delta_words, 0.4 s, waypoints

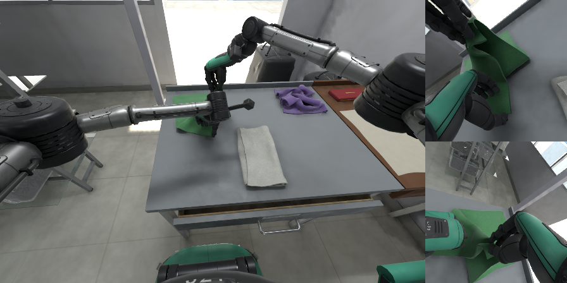R 11 313 508, -3 100 0, -91 -3 42, 1, tips 15 35 125, 22 51 126, 3 52 126, -13 47 122, -27 49 109. L 0 432 419, -1 100 3, 29 3 -96, 44, tips 15 -17 125, 21 -76 125, 4 -76 125, -13 -77 121, -27 -78 109. Base. Head -5 42. Camera 1264, 1 78 63, 100 -1 0

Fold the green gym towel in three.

R right 0 close 1t503524490i498488495m501492496r500500500l500500500 L left 1 away 4 open 1t500500500i500499500m500501500r500501500l500500500 E500501
